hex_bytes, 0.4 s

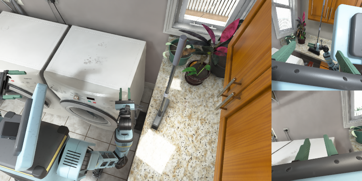R -86 1003 491, -3 -11 99, 100 0 3, 38. L -555 753 402, 100 7 6, 5 8 -100, 110. Camera 2226, -2 90 44, 100 2 0

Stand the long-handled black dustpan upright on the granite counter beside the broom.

3F570B6768F681381CA84800800800800800800000
